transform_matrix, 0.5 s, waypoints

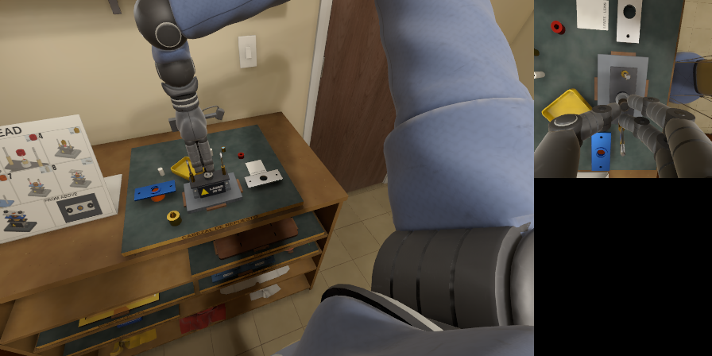R 642 -191 145, -5 -1 -100, -96 27 4, 1, tips 0 -14 176, 15 15 179, -15 4 175. Base. Camera 123 -52 587, 58 -41 -70, -57 -82 0
matrix: -0.269 -0.962 -0.048 0.642 -0.963 0.269 -0.011 -0.191 0.024 0.043 -0.999 0.145; gripper: 0.001; thumb: 0.000 -0.014 0.176; index: 0.015 0.015 0.179; middle: -0.015 0.004 0.175
base: 0.000 0.000 0.000

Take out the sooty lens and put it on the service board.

matrix: -0.268 -0.961 -0.071 0.693 -0.963 0.270 -0.018 -0.150 0.036 0.063 -0.997 0.210; gripper: 0.000; thumb: 0.000 -0.006 0.172; index: 0.015 0.003 0.175
base: 0.000 0.000 0.001
